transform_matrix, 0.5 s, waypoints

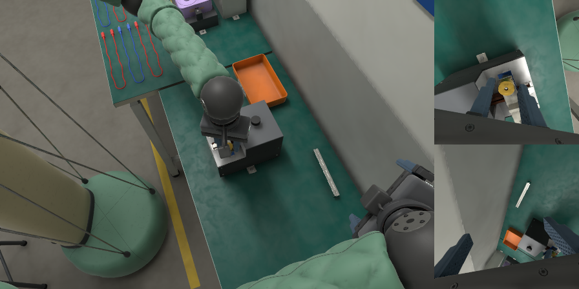R 898 -269 329, 22 56 -80, -61 -56 -56, 110. L 649 -47 132, 0 0 -100, -96 29 0, 35. Base. Camera 666 -416 836, -6 47 -88, 99 -6 -10
right matrix: 0.761 -0.611 0.216 0.898 -0.610 -0.563 0.558 -0.269 -0.219 -0.556 -0.801 0.329; gripper: 0.110
left matrix: -0.293 -0.956 -0.003 0.649 -0.956 0.293 0.001 -0.047 0.000 0.003 -1.000 0.132; gripper: 0.035
base: 0.000 0.000 0.000

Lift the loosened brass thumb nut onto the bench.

right matrix: 0.767 -0.604 0.216 0.898 -0.607 -0.574 0.550 -0.269 -0.209 -0.553 -0.807 0.329
left matrix: -0.728 -0.686 -0.004 0.649 -0.686 0.728 0.004 -0.047 0.000 0.006 -1.000 0.132
base: 0.001 0.001 0.000
